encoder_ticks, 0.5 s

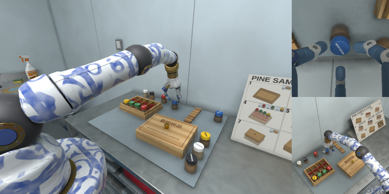R joints 8 74 40 36 -44 65 -41, 767 43 936, 24 0 -97, 51 85 12, 49, tips 0 -32 147, 28 16 147, -29 17 147. Torso joints 591. Base. Camera 69 -336 1282, 69 61 -39, 65 -76 -5
2135,2886,2507,2461,1553,2788,1578,49,0,-32,147,28,16,147,-29,17,147,591,0,0,2048

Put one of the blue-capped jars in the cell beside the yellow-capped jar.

2137,2902,2498,2474,1550,2760,1584,48,0,-32,147,28,16,146,-29,17,147,591,0,0,2048
